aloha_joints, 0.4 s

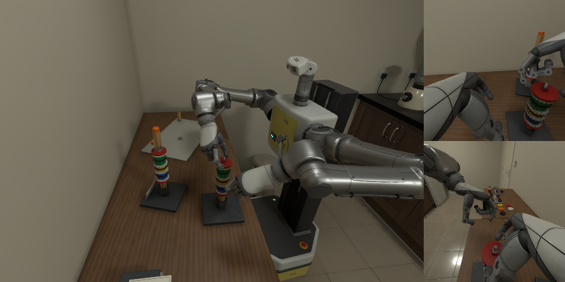R joints 100 24 -62 95 104 -56 43, 495 252 252, -45 22 -87, 48 87 -3, 38, tips 13 13 128, 16 85 126, 7 48 68, -11 47 61. L joints 89 119 -84 118 -63 43 -147, 479 372 230, 8 -49 -87, -99 -16 0, 32, tips 14 -17 123, 16 -84 124, 7 -47 80, -11 -43 71. Torso joints 563. Base. Camera 691 834 710, -21 -83 -52, -97 23 2
[1.546, 2.078, -1.467, 2.064, -1.106, 0.752, -2.572, 0.30, 0.014, -0.017, 0.123, 0.016, -0.084, 0.124, 0.007, -0.047, 0.080, -0.011, -0.043, 0.071, 1.746, 0.423, -1.080, 1.658, 1.817, -0.973, 0.746, 0.36, 0.013, 0.013, 0.128, 0.016, 0.085, 0.126, 0.007, 0.048, 0.068, -0.011, 0.047, 0.061, 0.563, 0.000, 0.000, 0.000]

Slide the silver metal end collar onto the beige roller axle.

[1.546, 2.078, -1.467, 2.064, -1.106, 0.752, -2.572, 0.30, 0.014, -0.017, 0.123, 0.016, -0.084, 0.124, 0.007, -0.047, 0.079, -0.011, -0.043, 0.071, 1.744, 0.423, -1.075, 1.647, 1.824, -0.980, 0.733, 0.34, 0.014, 0.015, 0.127, 0.016, 0.087, 0.127, 0.007, 0.047, 0.078, -0.011, 0.044, 0.069, 0.563, 0.000, 0.000, 0.000]
